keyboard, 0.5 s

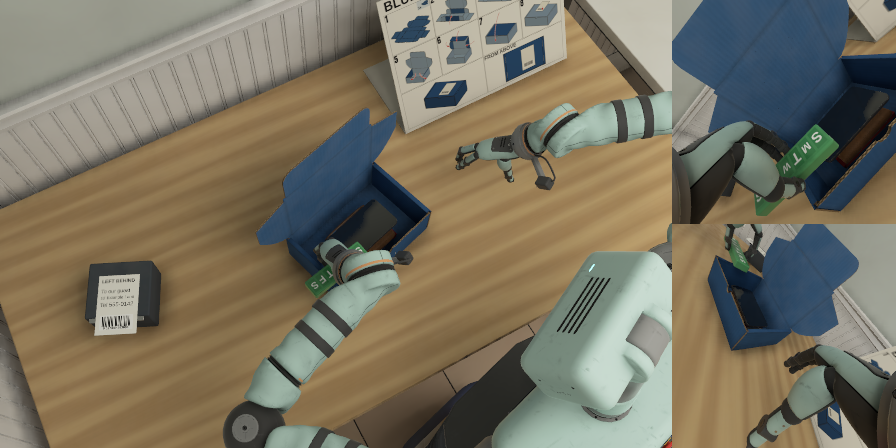R 264 1195 639, 0 100 0, -95 0 32, 81, tips 13 -10 103, 17 89 104, 4 89 105. L -19 1199 447, -1 100 -1, 66 0 -75, 28, tips 13 -18 104, 19 -58 105, 3 -59 105. Base. Camera 1323, -2 91 41, 100 2 0

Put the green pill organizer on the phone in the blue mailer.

R> d1 w1 x1 L> d38 f28 w90 q3 x15 thumb 1 0 0
